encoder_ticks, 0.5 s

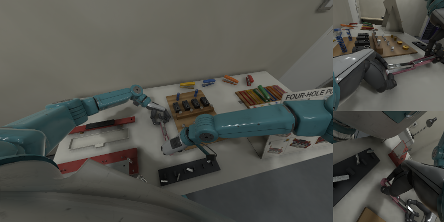R joints 97 13 -120 112 87 -26 -34, 304 57 29, 15 9 -99, -57 82 -1, 7, tips 15 30 125, 15 60 126, 6 43 74. L joints 53 41 -64 73 119 -65 -34, 434 146 -1, -59 -40 -70, -57 82 0, 9, tips 18 -30 107, 18 -62 108, 7 -45 63. Torso joints 268. Base. Camera 153 24 533, 56 20 -80, 33 -94 0
3147,2192,683,3317,3040,1752,1663,7,15,30,125,15,60,126,6,43,74,2650,2517,1314,2878,3406,1311,1659,9,18,-30,107,18,-62,108,7,-45,63,268,0,0,2048

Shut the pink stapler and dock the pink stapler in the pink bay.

3147,2192,684,3317,3041,1751,1663,0,17,51,118,19,41,119,6,43,71,2649,2515,1313,2876,3405,1312,1658,0,18,-38,102,20,-52,103,7,-45,63,268,0,0,2048
